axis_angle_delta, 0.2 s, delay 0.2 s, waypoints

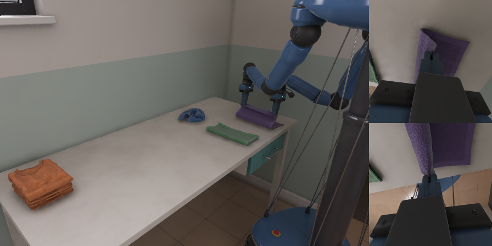R 381 33 906, -3 9 -100, 31 -94 -9, 4. L 597 106 906, -4 9 -100, 36 -93 -10, 4. Base. Camera -803 1115 1484, 85 -35 -40, -38 -93 2

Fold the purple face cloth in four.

right position: 0.6 -1.8 -2.4; rotation: 0.90 0.42 0.08 0.1; gripper: 0.0
left position: 0.5 -1.8 -2.4; rotation: -0.38 -0.77 -0.51 0.2; gripper: 0.0
base: 0.0 0.0 0.0
